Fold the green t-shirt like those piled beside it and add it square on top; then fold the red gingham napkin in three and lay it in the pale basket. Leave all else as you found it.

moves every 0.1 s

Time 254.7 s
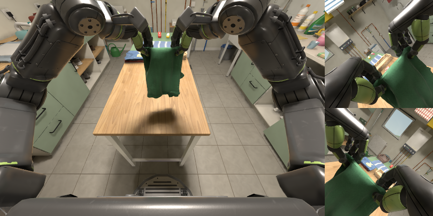C550 R518544356481592534463461584001t518544622i522561626m504560625r487555622l472555609e597553309 L490545356519592534462539416001t519457622i522440626m503442626r488448622l472447610e408551308 E500550

R500479498e501481500 L500480499e499481500
R500486499e501487500 L500486499e499488500
Le500496500
R500499499
hold
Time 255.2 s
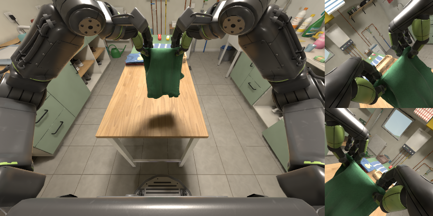C550 R518544356481592534463461585001t518544622i522561626m504560625r487555622l472555609e597553309 L490545356519592534462539416001t519457622i522440626m503442626r488448622l472447610e408551308 E500550

hold
hold
hold
B500498502
B498492507
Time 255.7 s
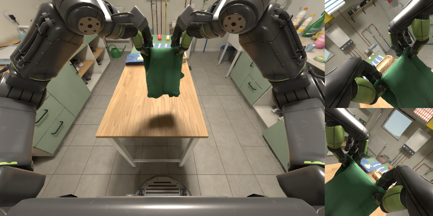C550 R518544356481592534463461584001t518544622i522561626m504560625r487555622l472555609e597553309 L490544356519592534462539416001t519457622i522440626m503442626r488448622l472447610e408551308 E500550

B497483515
L503498497501500500500 B495472523
B494463530
B493455536
B492449542
